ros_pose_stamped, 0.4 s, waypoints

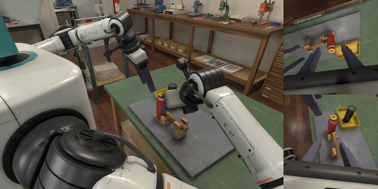R 449 -135 173, 40 52 -75, 79 -61 0, 60. L 477 3 212, 29 -17 -94, 46 89 -2, 70. Base. Camera 15 -374 550, 62 56 -54, 65 -76 -4
right_pose: {position: {x: 0.4490, y: -0.1349, z: 0.1732}, orientation: {x: -0.840, y: -0.415, z: -0.314, w: 0.156}}
right_gripper: {position: 0.0603}
left_pose: {position: {x: 0.4770, y: 0.0029, z: 0.2121}, orientation: {x: 0.230, y: 0.958, z: -0.048, w: 0.166}}
left_gripper: {position: 0.0696}
base: {forward: 0.0000, left: 0.0000, turn_left: 0.000}

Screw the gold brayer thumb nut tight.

finished: true
